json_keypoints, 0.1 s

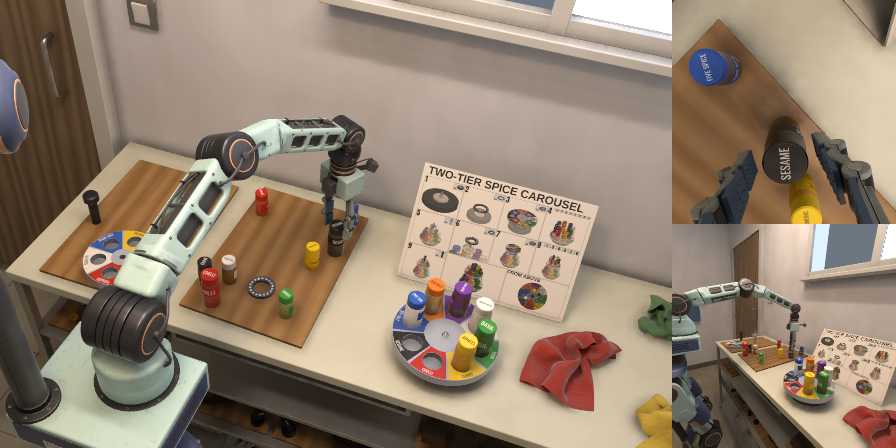R 675 -171 109, -1 0 -100, -49 -87 0, 60. Base. Camera -556 -506 1302, 70 19 -68, 32 -94 6
{"arm": {"points": [675.3, -170.7, 228.7, 694.3, -136.1, 108.6, 655.0, -205.3, 108.8]}, "base": [0.0, 0.0, 0.000]}

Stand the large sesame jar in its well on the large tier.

{"arm": {"points": [675.2, -170.7, 228.7, 687.6, -147.9, 108.7, 661.7, -193.6, 108.8]}, "base": [-0.2, -0.2, 0.000]}
